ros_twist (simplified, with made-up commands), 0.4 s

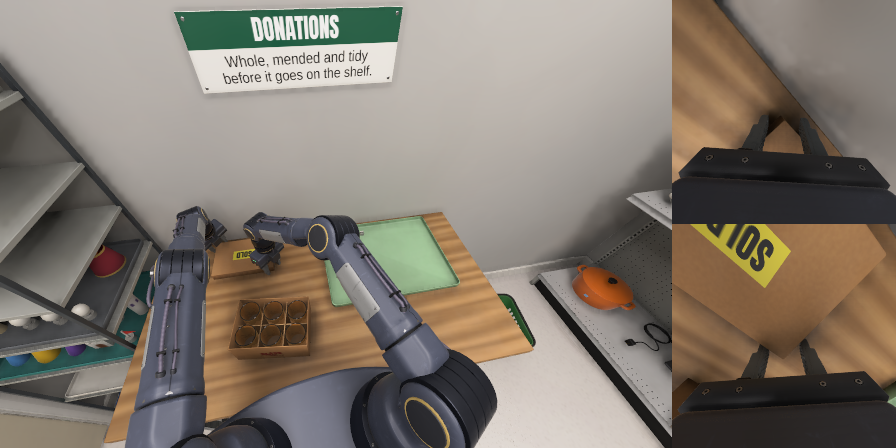R 597 74 18, 0 0 -100, 64 -77 0, 44. L 750 268 24, 29 -2 -96, 61 -76 20, 44. Base. Head -15 47. Camera 52 -20 799, 65 -18 -74, -26 -96 0

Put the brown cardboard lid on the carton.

right_twist: {linear: {x: 0.000, y: 0.000, z: 0.000}, angular: {x: 0.00, y: 0.00, z: 0.00}}
right_gripper: {position: 0.041}
left_twist: {linear: {x: 0.001, y: 0.000, z: -0.001}, angular: {x: 0.00, y: 0.01, z: 0.00}}
left_gripper: {position: 0.041}
cmd_vel: {linear: {x: 0.000, y: 0.000}, angular: {z: 0.000}}
head: {pan: 0.00, tilt: 0.00}
